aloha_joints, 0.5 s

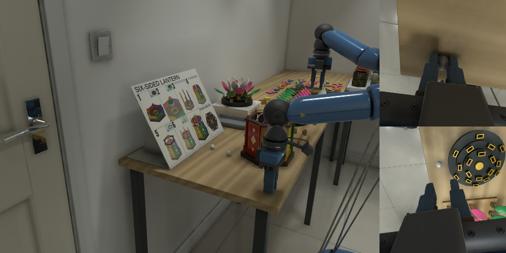R joints 31 -7 118 0 -112 -126, 339 -371 191, 0 1 -100, 100 8 0, 24. L joints 17 -13 93 0 -80 -17, 330 289 17, 0 -1 -100, 0 -100 1, 17. Torso joints 832. Base. Camera 126 1092 489, 48 -81 -34, -86 -51 0
[0.290, -0.226, 1.616, 0.006, -1.391, -0.291, 0.18, 0.544, -0.118, 2.068, 0.004, -1.954, -2.191, 0.26, 0.832, 0.000, 0.000, 0.000]

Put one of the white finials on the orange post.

[0.282, -0.243, 1.711, 0.006, -1.469, -0.282, 0.00, 0.544, -0.119, 2.068, 0.004, -1.954, -2.192, 0.26, 0.832, 0.000, 0.000, 0.000]
